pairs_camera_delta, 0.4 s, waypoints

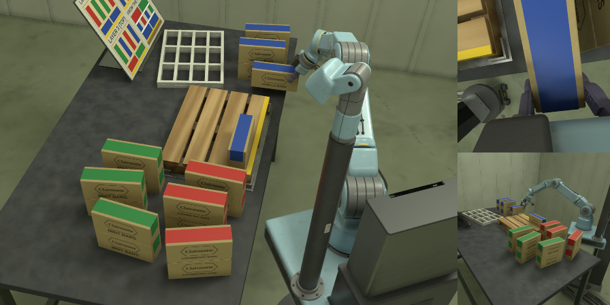R 231 -272 2047, -51 55 67, 17 -69 70, 57. Base. Camera 2072, 3 -70 -71

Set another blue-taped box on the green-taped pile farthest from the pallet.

position x=+159 y=+10 z=-14 rotation rx=-0.4 ry=+15.4 rz=+15.5 grip=-10 | base forward=+0 left=+0 turn_left=+0.0
